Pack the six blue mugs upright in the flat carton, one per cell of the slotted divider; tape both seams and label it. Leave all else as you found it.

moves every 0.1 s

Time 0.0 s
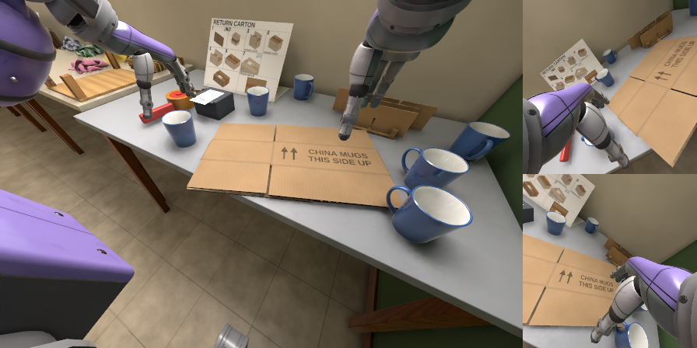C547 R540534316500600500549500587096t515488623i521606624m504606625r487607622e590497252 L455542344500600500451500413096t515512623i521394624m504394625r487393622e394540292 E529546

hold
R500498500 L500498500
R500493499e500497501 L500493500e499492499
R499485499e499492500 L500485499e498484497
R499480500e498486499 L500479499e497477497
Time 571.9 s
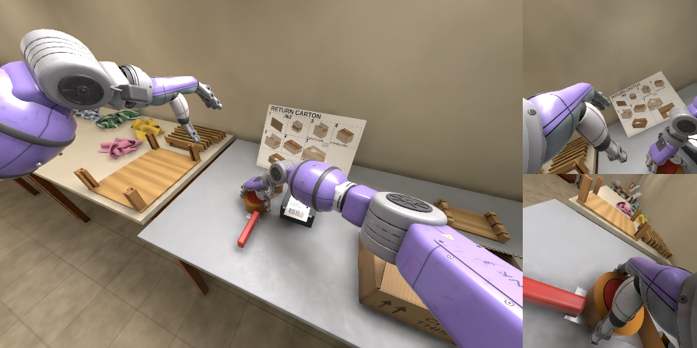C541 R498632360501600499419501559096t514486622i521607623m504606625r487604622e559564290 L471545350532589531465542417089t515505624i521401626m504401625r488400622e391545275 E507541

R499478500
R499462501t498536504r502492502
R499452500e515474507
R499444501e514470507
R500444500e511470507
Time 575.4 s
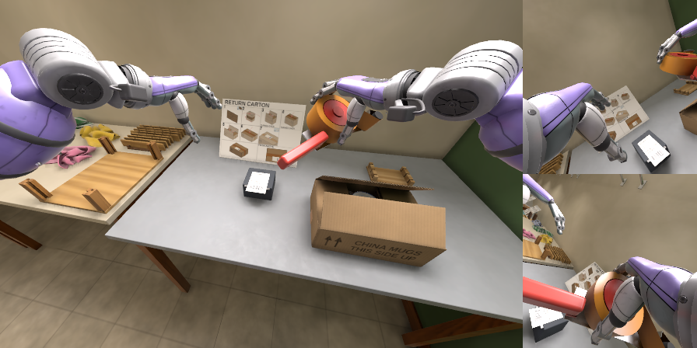C541 R543544350477587544460450577096t514486622i522607623m504606625r488604622e616533260 L471544350532589532464542417089t515505624i521401626m504401625r488400622e390545276 E507541

B471493465
B487497484
hold
hold
hold
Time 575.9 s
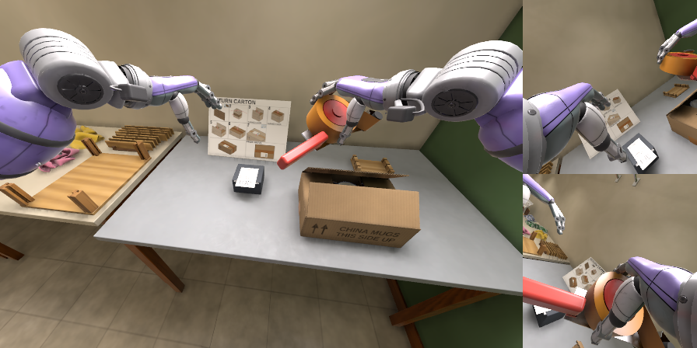C542 R543545350477587544460450577096t514486622i522607623m504606625r488604622e617533259 L471545349532589531465542416089t515505624i521401626m504401625r488400622e391545274 E507541

hold
Rt498531504i498472505m500483501
hold
hold
hold
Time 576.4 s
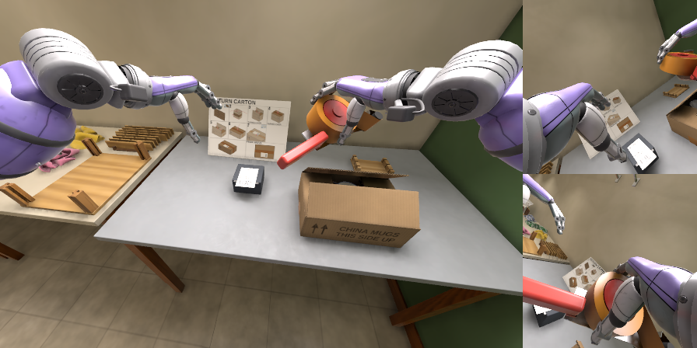C541 R543545350477587544460450577096t514486622i521607623m504606625r488604622e617533259 L471545350532589531465542416089t515505624i521401626m504401625r488400622e391545275 E507541

hold
R514500497502505506500 L511504500499499500500t500498500m500502500r500502500
R528501496505510512500 L523508501497498501500t500496500i500503500m500505500r500505500
R535502495506512514500 L529510501496498501500
R534502495505511514500 L528509501496498501500i500503499
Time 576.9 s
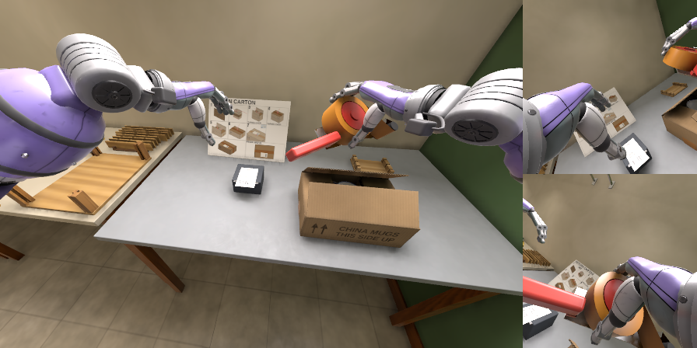C541 R554545349470579553480440577096t514486622i521607623m504606625r488604622e621537251 L480548350531591528466538414082t515501624i521404626m504405625r488404622e396547281 E507541

R532502495505511514500 L526509502496497501500t500499500i500499500m500501500
R531502496505511514500 L526510502496497501500t500494501i500501500m500502500
R532503496506512514500 L528510501496498501500t500499500i500502500m500501500
R532502496506512514500 L528509501496498501500t500501500m500499500
R532502495505512514500 L526510501496498501500m500499500
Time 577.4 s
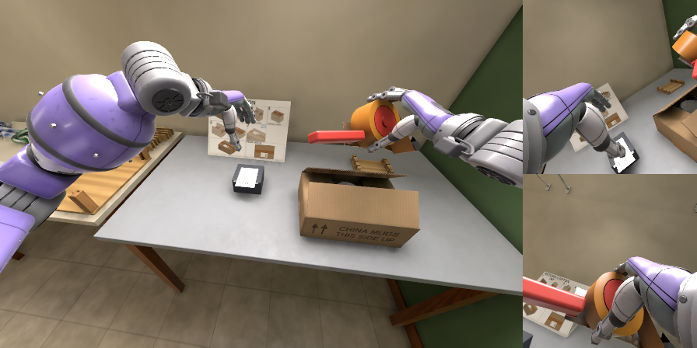C541 R571546348464564568513431571096t514486622i521607623m504606625r488604622e625544236 L494553351528593522470530410079t515500625i521406626m504406625r488405622e409551292 E507541

R533502495505512514500 L527510501497498500500
R532503496506512514500 L527510502497497501500
R531503496506511514500e502505484 L527509502496497501500e525500514
R532503496505512515500e501502485 L527510501496498501500e525499513
R532501496505512514500 L526510501497498501500
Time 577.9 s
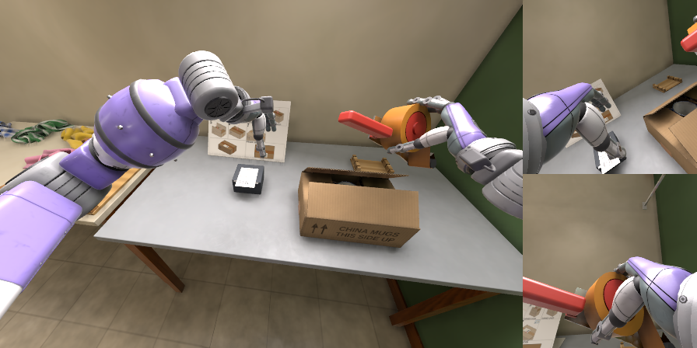C541 R589547346466547581545433558096t514486622i521607623m504606625r488604622e627547226 L509559351525595517473524407080t515501625i521406626m504406625r488405622e423552300 E507541

R531502496506512514500 L527510501496498500500
R531503496506512514500 L527510502496497500500
R531503496506512515500 L527510502496497501500
R531502496505512515500 L526510501497498501500
R531502496505512514500t499532504r503493501e500502496 L527509501497498500500
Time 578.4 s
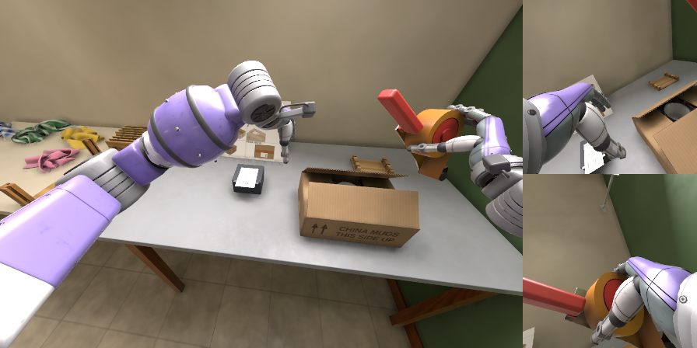C541 R606548344475530592573443539096t514486622i521607623m504606625r488604622e626550221 L523564352524597511477517404080t515501625i521406626m504406625r488405622e438553305 E507541

R531502496506512514500e500502497 L527509501496498501500
R531502497506512514500e498507499 L527509502496498501500
R530502497505512514500e496516499 L527510502497497500500
R530503497505512514500e493525500 L527511501497497500500
R530503496505512514500e490531501 L527510501496498501500
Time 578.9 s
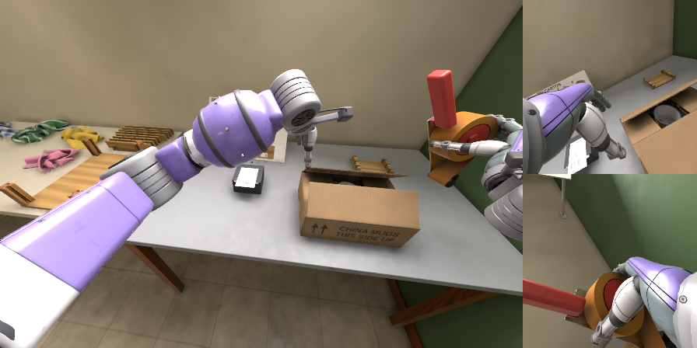C541 R623549343490515598591462515096t514486622i522607623m504606625r488604622e625556220 L538570352522597505482509402080t515501625i521406626m504406625r488405622e453553307 E507541

R531500496506512514500e487534503 L527508502496498501500
R530502497506512514500e484536506 L526510502497498501500
R530502497506512514500e481536510 L527510501497498500500
R528502497506511514500e479534513 L526510501497497500500
R524509498505510513500e478531513 L522513501497498500500
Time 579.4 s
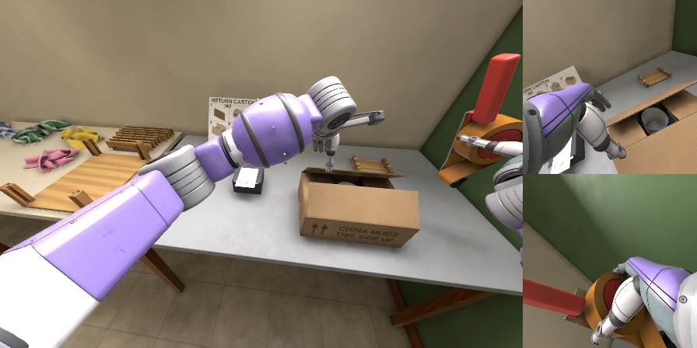C541 R638550341507505600599485494096t513486622i522607623m504606625r488604622e616574224 L551575353521598499485502401080t515501625i521406626m504406625r488405622e468551306 E507541

R519519498504508512500t500532504i497471505m500484502r502492502e476531512 L517517501498498500500
R509534499503504511500e473532506 L509523501499499500500
R501547500502502510500e469534502 L502529500
R498549500501501508500e468531501 L500530500
R497546500501500507500 L499531499
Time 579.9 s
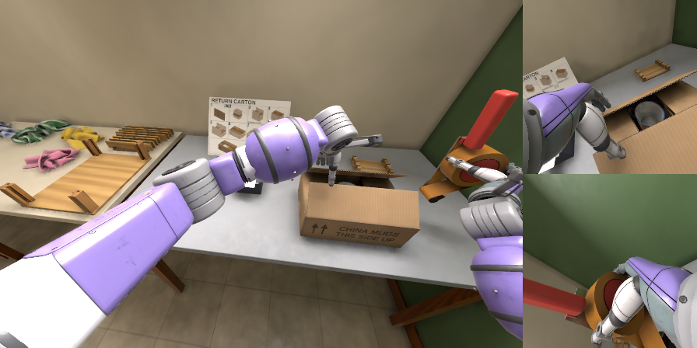C541 R644572341514503599599506486096t513486622i521607623m503606626r488604622e601591227 L556589353520598497487500401080t515501625i521406626m504406625r488405622e473556304 E507541

R497537500501500505500e475520500 L499529500
R497530500501500504500e475517503 L500528500
R496528500500500503500 L499529500
R496527501500500503500t501532504m501484501r502493501e478513503 L499529499
R496528501500501503500e476513505 L499531499t500499500
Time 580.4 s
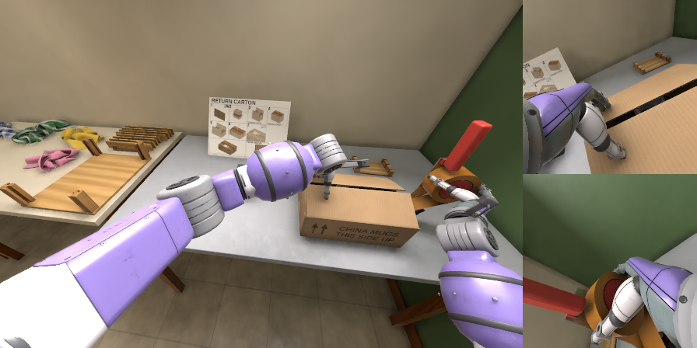C541 R642589341513503599598513486096t514486622i521607623m504606626r488604622e589600228 L556603354521598498487501401081t515501625i521406626m504405625r488405622e472563301 E507541

R496526501500501503500e478511504 L499530500
R498514500 L499521500
R500506500
R501500501 Lm499497501
hold
Lm499496502
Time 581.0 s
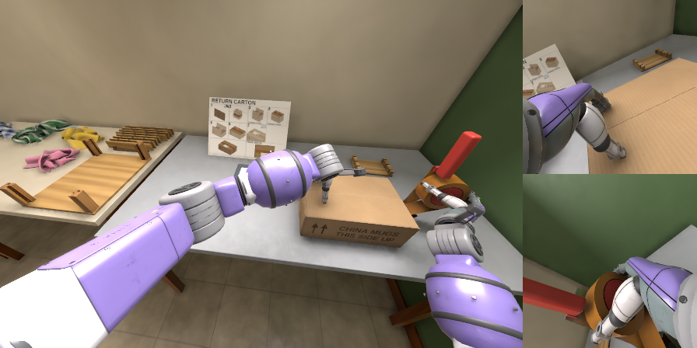C541 R641595341514503599598514486096t514487622i521607623m504606626r488604622e583603230 L556608354521598499487502401079t515501624i521406626m504408625r488405622e473566300 E507541

hold
Lm499495502
R500499502
Lm499494502
R500499502
Lm499493501
hold
R499500501501499501500 Lm499492501
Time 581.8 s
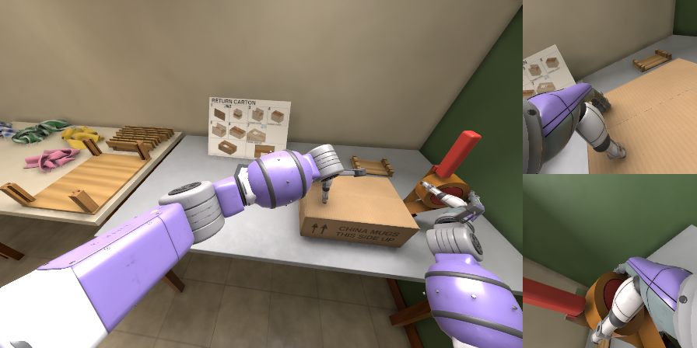C541 R641594341514503599598514486096t514487622i521607623m504606626r488604622e583603230 L556608354521598499487502401078t515500624i521406626m504408625r488405622e473566300 E507541

R495500501502499501500
R491500501502499502500 Lm499491501
R489501501502499502500
R492501501
R497500501501500501500 Lt500501500m499490501
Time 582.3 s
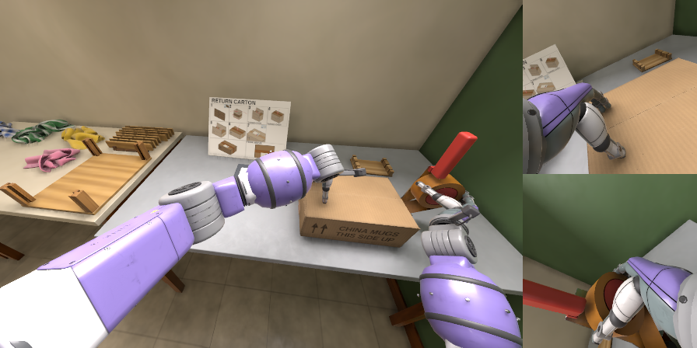C541 R637594341512501599598517488096t512487622i521607623m504606626r488605621e580604230 L556608354521598499487502401078t515500625i521406626m504407625r488405622e473566300 E507541

Rt502532504i498471505r501491502
hold
Lm499489501
R498500502t504532504 Lt500502500
R496500502 Lt500502499
R496500502 Lm499489500
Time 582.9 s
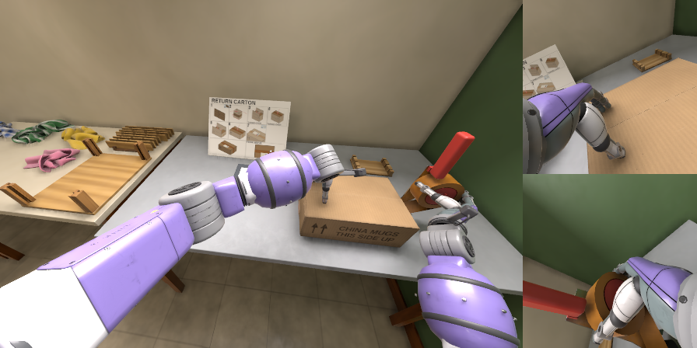C541 R637594341513500599598516488096t511487622i522607623m504607625r488605621e579605230 L556608354521598499487502401078t514500625i521406626m504407625r488405622e472566300 E507541

Lm500488500
Rt506532504 Lt501503500
hold
R498501502
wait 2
R498497502t507532504m499483501r500491502 Lm499492501
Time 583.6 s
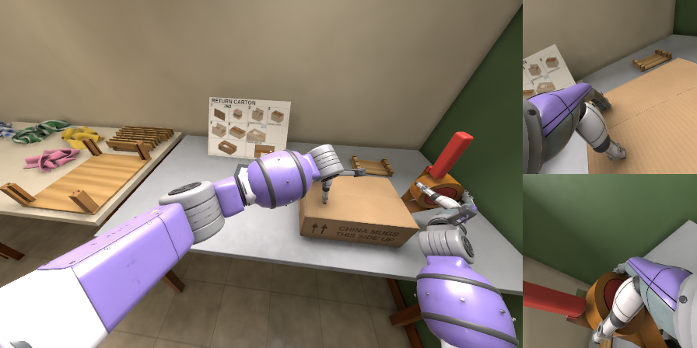C541 R636594341513500599598516488096t512487622i522607623m504607625r488605621e579605230 L556608354521598499487502401082t515501624i521406626m504403625r488405622e472566300 E507541

R498494502 Lm499493501
R498492502 Lt500501500
R498491503 Lm499494501
R498491503
R497490502 Lm499495501
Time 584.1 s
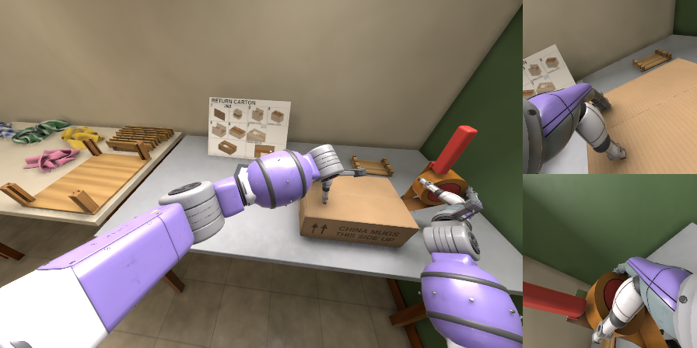C541 R636590341513500599598516487096t512488622i522607623m504607625r488605621e580604230 L556608354521598499487502401082t515501624i521406626m504404625r488405622e472566300 E507541

R496490502500499501500e507497499
R495490503500499500500e506497499
R495490502500500500500e504498500 Lm499496502
R495489502500500499500t507532504i496472505e503499501 Lt501500500
R494487503500500498500e502499501 Lt500499500
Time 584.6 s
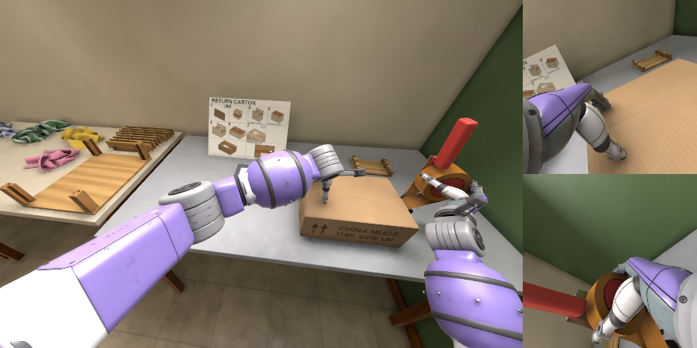C541 R635584341513501599599510487096t513488622i521607623m503607625r487605621e583603229 L556608354521598499487502401082t515502624i521406626m504404626r488405622e472566300 E507541

R493485503500500496500e502499502 Lm499496501
R493485503500499495500 Lm499497501
R492485503500499494500
R489486503500500494500
R486489503499500495500 Lm499498501
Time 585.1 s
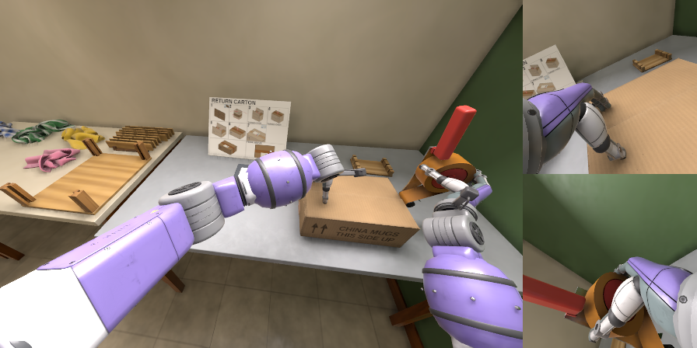C541 R631577342512500599599498488096t518487622i519607623m503606625r487604622e583603230 L556608354521598499486502401082t515502624i521406626m504404626r488405622e472566300 E507541

R485491504499500495500
R485494504499500495500t500532504i499471505 Lt500498501m499498500
R485496503500500495500e494503501 Lm499499500
R485499503500500496500t497532504i500472505r503493501e493503500
R488505503
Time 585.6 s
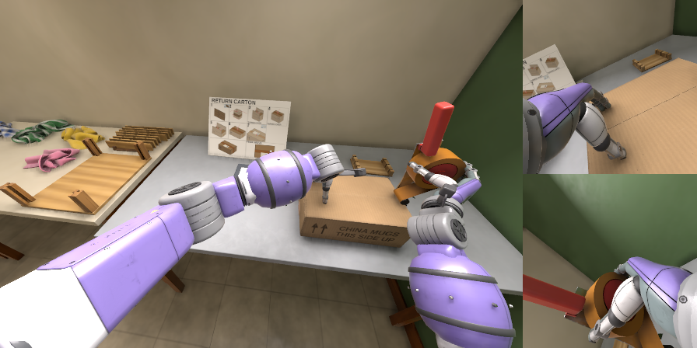C541 R622574343512500599599489488096t517487622i520607623m503606625r487604622e579604231 L556608354521598499486502401081t515501625i521406626m504404625r488405622e472566300 E507541

R491508502500500499500 Lt500494500i500503500m500501500
R496507501t497533504m502484502 Lt500488501i500506501m500503501
R499504501 Lt500485501i500508501m500505501
Lt500489501i500504501
Rt495533504i499472505m501484501 Lt500494500i500499500m499505501
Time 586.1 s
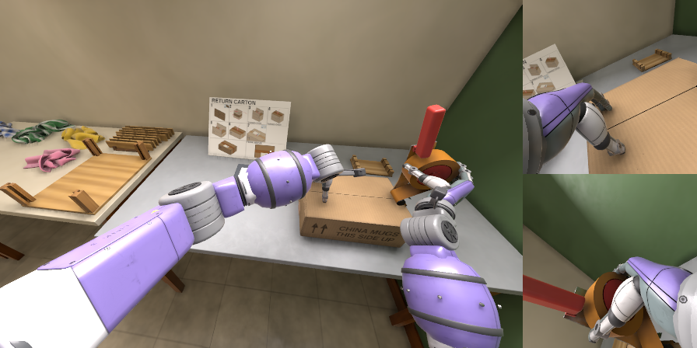C541 R621576343512500599599488488096t518487622i521607623m504606626r488604622e577605231 L556608354521598499486502401072t516495625i521413627m505403625r488404622e473566300 E507541

R501504502 Lt499498500i500496500m499504501
Lt499500500i500496499m499503501
R500505501t493533504 Lt499501500i500497499
Lt499502499
Lt499503500i500498500
hold
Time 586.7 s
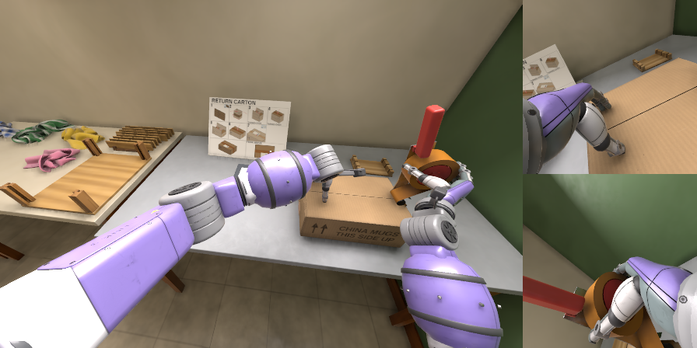C541 R621576343512500599599488488096t517486622i522606623m504606626r488604622e577605231 L556608354521598499487502401075t516496625i521407626m505404625r488405622e473566300 E507541

Lt499503500
R498505502
R486505504t492533504i499473505r502492502 Lt499501500i500501500
R472505505e482505502 L498509498
R465506506e478506503
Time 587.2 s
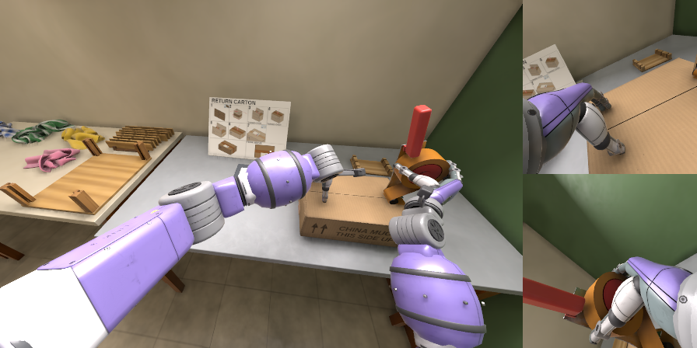C541 R613576344512500599599488488096t516486622i523606623m505606626r489604622e573606232 L556608354521598499486502401074t516495625i521408626m505404625r488405622e472566300 E507541

R463506506e483505502 L497509498
R463506506e489503502 L496508497
R466506506e495501502 L493504498498499501500t499501499i500501500
R472506505e499500502 L481490501t498500499i500502500m499505500
R476506504e499500502 L469473503t499498500e470490510
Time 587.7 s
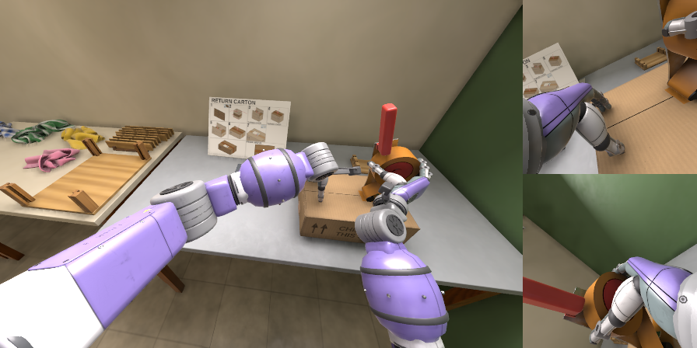C541 R596576346513500599598488487096t516486622i523606623m505606626r489604622e568607233 L550605353520598498487501401072t515494625i521409626m504406625r488405622e469566301 E507541

R477505504e499499503 L464460504500500501500t499506499i500497499m499500500e465484511
R477506504e499499503 L465459502502500502500m500499500e468484509
R485506503e500499502 L478474500
L492490500i500499500
hold
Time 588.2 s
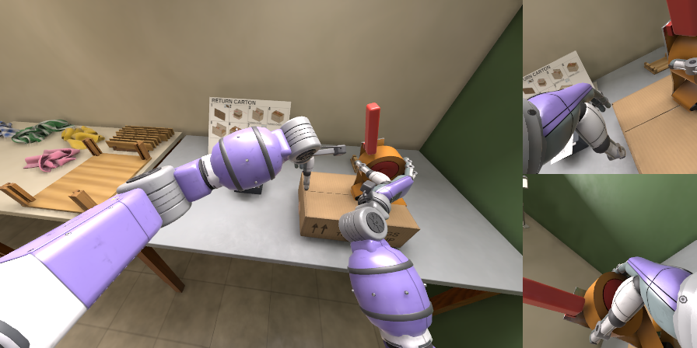C541 R589576348513499599599488487096t516486622i523606623m505606626r489604622e568607235 L539592354519598500487503401079t514500624i521406625m504406625r488405622e456561305 E507541

L501500501500500500500
hold
R500500501500500500500
hold
hold
hold
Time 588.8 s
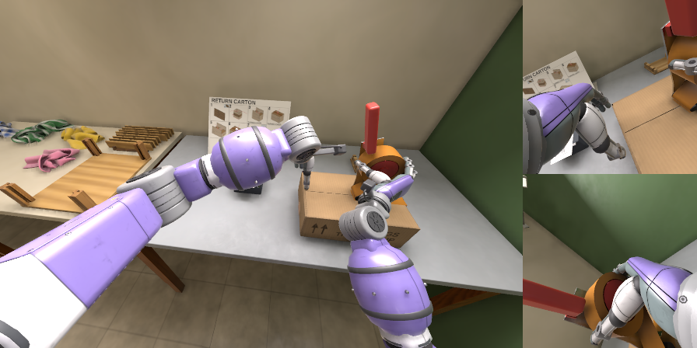C541 R588575348512499599599489488096t514486622i522606623m505605626r489604622e568607235 L539592354519598500487503401080t514500624i521406625m504406625r488405622e456561304 E507541

hold
R488504500e497500501 L486483500503500502500
R475507502499500499500e498500504 L472467499506500503500
R468507503e498499507 L465459498507499503500
R468507504e499498510 L465461497507499504500
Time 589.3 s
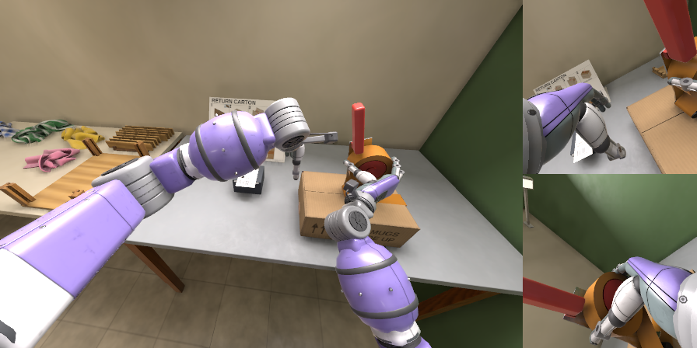C541 R579576349513499599598488487096t516486622i523606623m506605626r489604622e567607238 L528578353515598509488511401080t515501624i521406625m504406625r488405622e448557306 E507541

R469507505e493498510 L466459497507500504500
R469507505e485500509 L467461497507500504500
R463506506e478501509 L465461496509500502500
R457506507e473501511 L463460496512500500500
R457506506e472500511 L464463495512500499500
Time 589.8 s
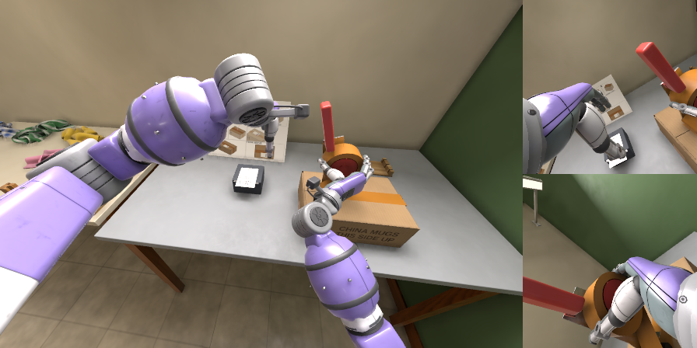C541 R560576351513499599598488487096t517485622i523606623m506605626r490603622e559606244 L509557352512595527487529405080t515501624i521406625m504406625r488405622e432548305 E507541

R457506506e472498511 L464462495512500499500
R459505506499500498500e475497511 L464463494512500499500
R461504506499500496500e484494514 L465464494512500499500
R463504506498500491500e494493516 L470470495510500499500
R465504506498500486500e496493515 L478478496507500499500
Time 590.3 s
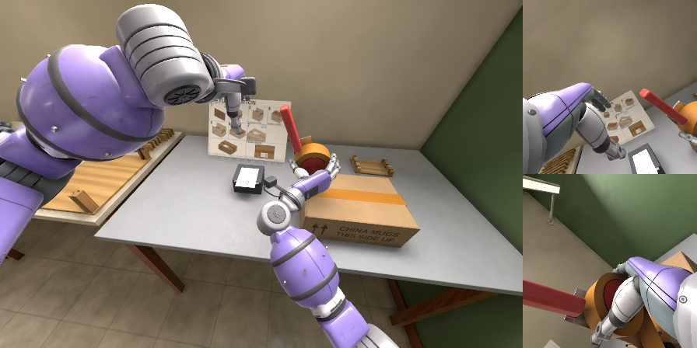C541 R539577354513500599597479487096t513485622i522605624m505605626r489604622e548604250 L491538349515587546488548413080t515501624i521406625m504406625r488405622e415542298 E507541

R468502505498500483500e501492517 L488489497504500499500
R470504504498499482500e502492515
R473509503498499482500t500533505i498475505e499493511 L500500500
R475513503497500482500e499494510
R478517503497500482500t502533505m500485501r501492502e501493512
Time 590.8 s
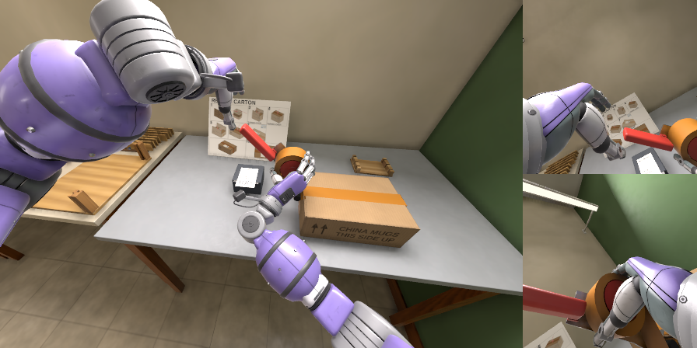C541 R524582356513501599585448489096t510485621i522606624m504605626r489604622e548600257 L489536349515586548488550414080t515501624i521406625m504406625r488405622e411542296 E507541

R481516503498500483500e500494510
R489510502499499489500
Rt503533505i497473505
hold
hold
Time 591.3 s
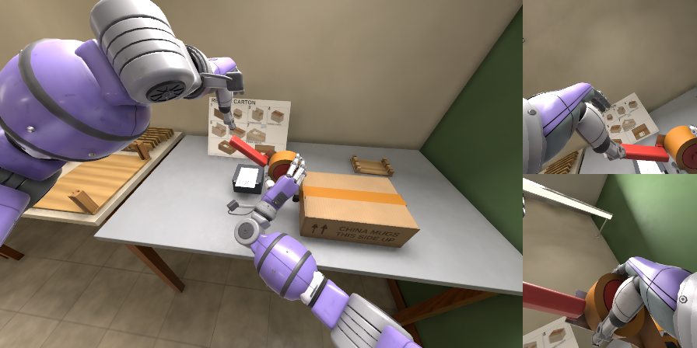C541 R520586357513500599577437490096t513485622i521607624m504605626r488604622e548599260 L489536349515586548488550414080t515501624i521406625m504406625r488405622e411542296 E507541

hold
hold
R500500499t502534505r501493501
R500500498
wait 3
R505499500
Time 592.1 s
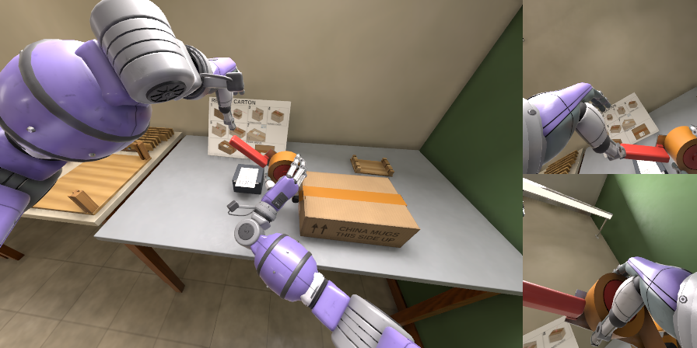C541 R520586356513500599577437490096t514485622i521607624m504605626r488603622e548599260 L489536349515586548488550414080t515501624i521406625m504406625r488405622e411542296 E507541

R510497499501500501500
R513497499501499501500
R511497499501499501500
R507498499
hold
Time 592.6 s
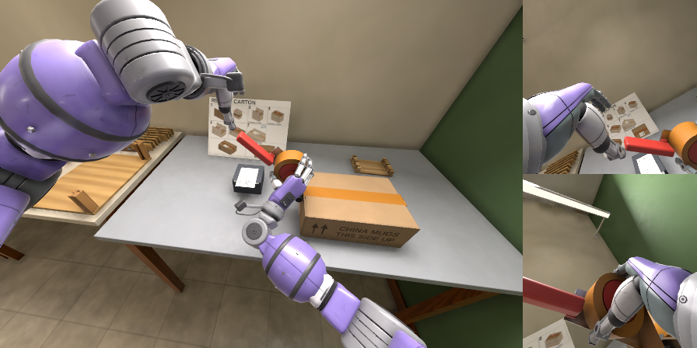C541 R525585356512499599579439490096t518484622i520607623m503604626r487602622e552600258 L489536349515586548488550414080t515501624i521406625m504406625r488405622e411542296 E507541

R501499500501500499500
hold
Rt496534505i500472505m501487501r502494501
R501500500
R502504500t495534505 L502500500
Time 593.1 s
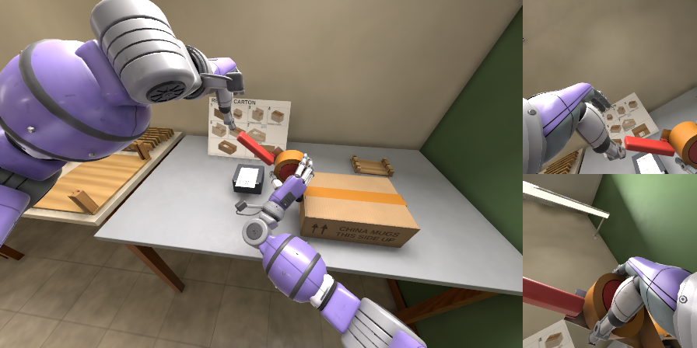C541 R525585356512499599579439490096t518484622i521606624m504604626r488602622e552600259 L489536349515586548488550414080t515501624i521406625m504406625r488405622e412542296 E507541

R502509500500500498500 L503500501500499500500
R502514500t494534505i499473505
R501516500500500497500
R501516500t492534505i500473505m502488501r502494501
R500515500
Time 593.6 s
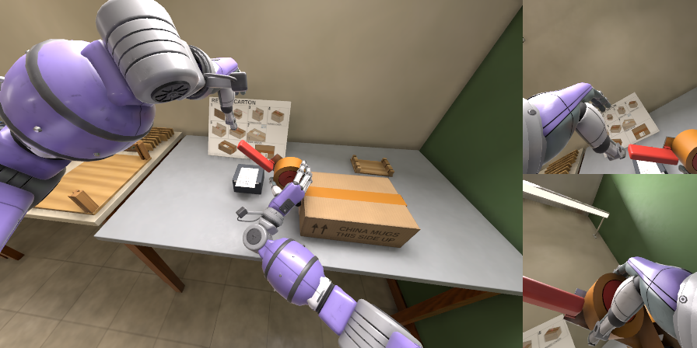C541 R525592356512498599578438490096t518484621i521606624m504603626r488602623e551600258 L490536349515586548489550414080t515501624i521406625m504406625r488405622e413542297 E507541

R498512500499500499500
R496508500500500502500t492535505
R494498501501500509500e493496506
R492487501502500514500e494494510 L497498499
R488478502502500513500e495492512 L484492496
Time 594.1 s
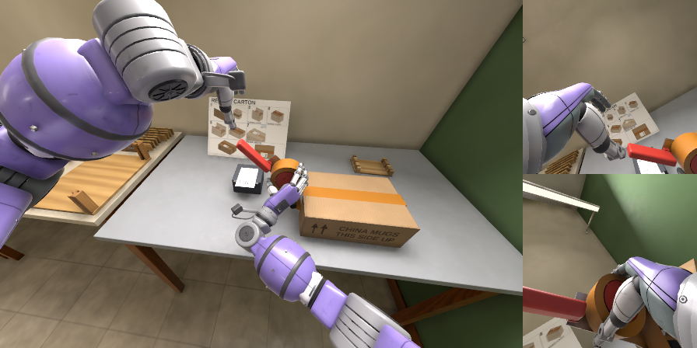C541 R522592356512498599585449489096t509484621i522605624m505604626r488604622e547599260 L489536349515586548489550414080t515501624i521406625m504406625r488405622e412541296 E507541

R486476502501500510500e495491513 L469485492
R485473501501500508500e496487516 L459480489
R485471501501500507500t502534505i497475504m500487500r501491502e498484519 L455478489
R488464502501500506500e502480524 L453480490
R490456502501500505500t504534505e506476528 L452484491
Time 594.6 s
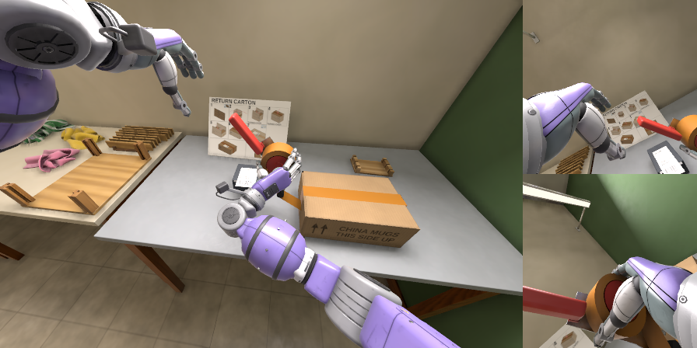C541 R515575357512498599592463488096t510485621i522605624m504604626r488604622e545591270 L466526344515586548489550414080t515501624i521406625m504406625r488405622e396537283 E507541

R492449501501500505500e507469531 L452485491
R493451500500500505500e506467529 L456487492
R496468500e503478518 L473491495
R499489501500500501500t502533505m500486501e501492507 L490498499
hold
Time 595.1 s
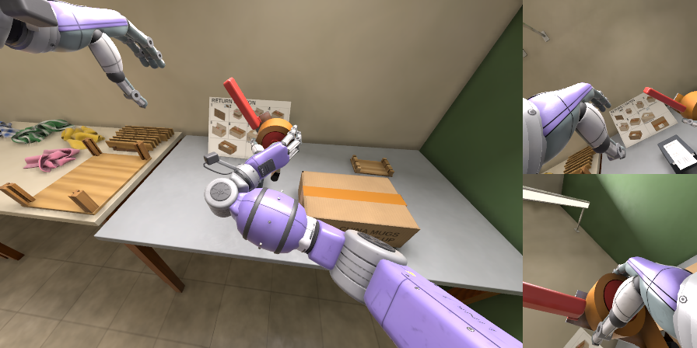C541 R512559358512499599594469488096t513485622i521606624m504605626r488604622e548579281 L451521341515586548489550414080t515501624i521406625m504406625r488405622e385533267 E507541

hold
B501500501
R499499499 B508503510
B521508527
Rt503533505m500486501 L499501503 B535514544
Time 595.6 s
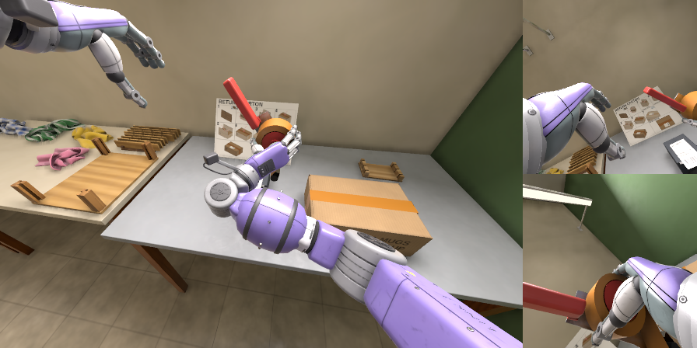C541 R512559358512498599594469488096t513485622i521605624m504605626r488604622e549580280 L451521341515586549489550414080t515501624i521406625m504406625r488405622e386534268 E507541

B546518557
B550520563
B547519560
B541517552
B528511536
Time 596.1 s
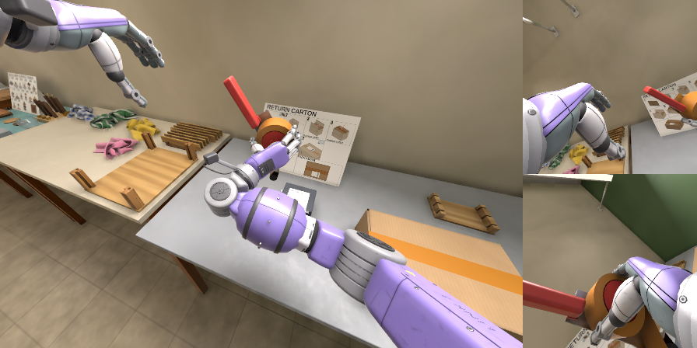C542 R512559358512499599594469488096t515485622i521605624m504604626r487603622e549579278 L451521341515586548489550414080t515501624i521406625m504406625r488405622e386533266 E508541

B512505517
hold
hold
hold
hold
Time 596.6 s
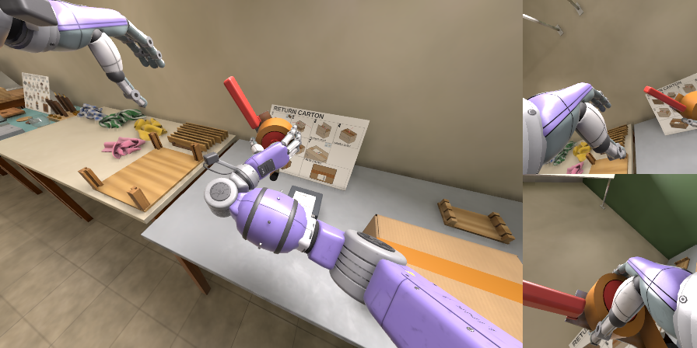C541 R512559358512498599594469488096t515485622i521605624m504604626r487603622e548579281 L451521341515586548489550414080t515501624i521406625m504406625r488405622e385533267 E507541

hold
hold
Rt500533505
hold
hold
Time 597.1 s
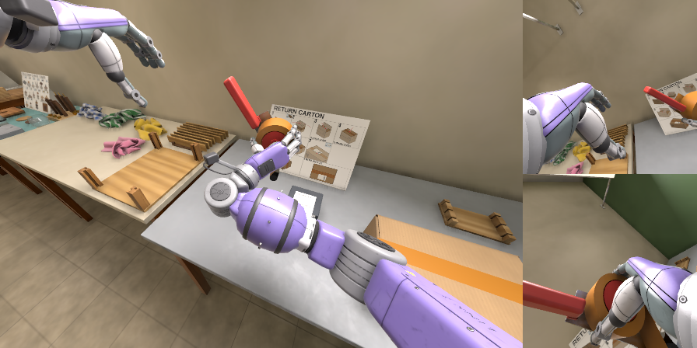C541 R512559358512498599594469488096t514485622i521605624m504604626r487603622e548579281 L451521341515586548489550414080t515501624i521406625m504406625r488405622e385533267 E507541

R500502500496494497500e509509493
R500504500492488495500
R501506499491485494500
R501505500491485494500
R500506501491485493500
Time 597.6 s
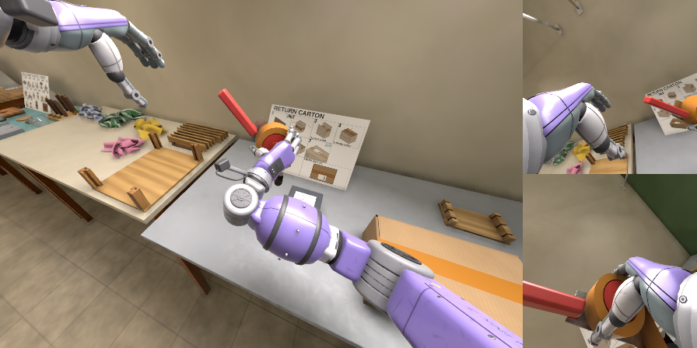C541 R511562358493511599591461511096t514485622i521605624m504604626r487603622e558583278 L451521341515586548489550414080t515501624i521406625m504406625r488405622e385533267 E507541

R500505501491485493500
R500505500491485494500
R500505500491485494500
R500505501491485494500
R500504502491486493500e526489499
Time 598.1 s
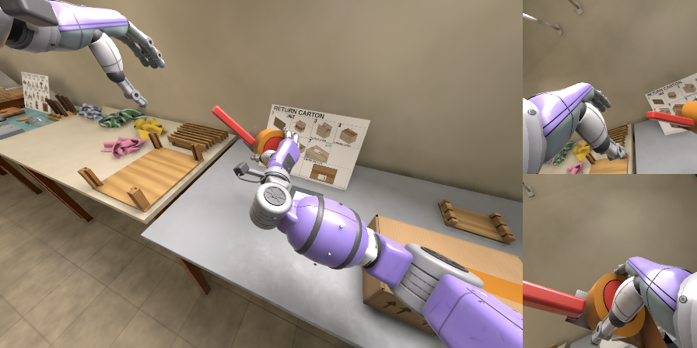C541 R510567358466532588577455546096t514485622i521605624m504604626r487603622e572582275 L451521341515586548489550414080t515501624i521406625m504406625r488405622e385533267 E507541

R500504502491485493500t499534505e526486500
R500505501491485494500e524486500
R500505501491486494500e523485500
R499505502491485494500e521482501
R499504502490485493500
